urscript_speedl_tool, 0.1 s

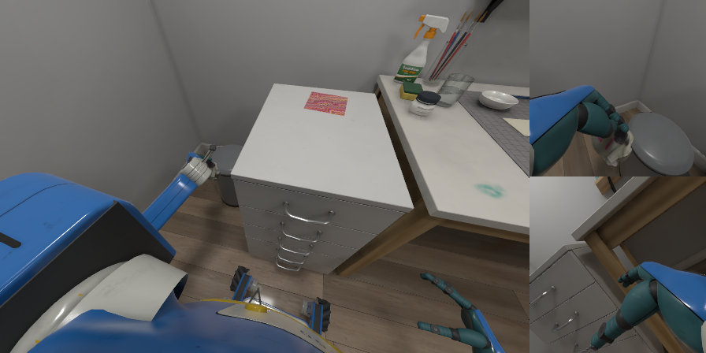R 400 531 45, -82 17 54, 54 -9 84, 96, tips 15 -12 123, 21 106 124, 4 106 125. L -244 537 543, 30 69 65, 91 0 -42, 0, tips 10 -57 118, 20 -38 120, 4 -69 124. Base. Head 20 50. Camera 1090, 0 77 64, 100 0 0

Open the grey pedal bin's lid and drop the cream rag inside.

speedl(in_tool([0.000, 0.000, 0.000, 0.00, 0.00, 0.00]), a=5) # right
rq_move(0) # right
set_thumb([0.000, 0.000, 0.000]) # right
set_index([0.000, 0.000, 0.000]) # right
set_middle([0.000, 0.000, 0.000]) # right
speedl(in_tool([0.000, 0.000, 0.000, 0.00, 0.00, 0.00]), a=5) # left
rq_move(255) # left
set_thumb([0.000, 0.000, 0.000]) # left
set_index([0.000, 0.000, 0.000]) # left
set_middle([0.000, 0.000, 0.000]) # left
set_base([0.000, 0.000, 0.00])
set_head([0.00, 0.00])
